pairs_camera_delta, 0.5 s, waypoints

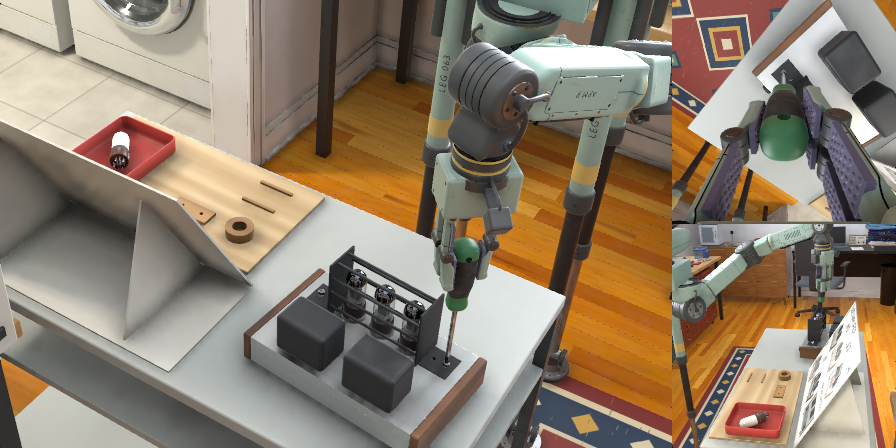R 147 48 1199, -4 76 65, -98 9 -18, 31. Base. Camera 1037, 4 -76 -65

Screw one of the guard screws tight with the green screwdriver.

position x=-2 y=+0 z=+3 rotation rx=-2.5 ry=+51.3 rz=+43.8 grip=-12 | base forward=+0 left=+0 turn_left=+0.0
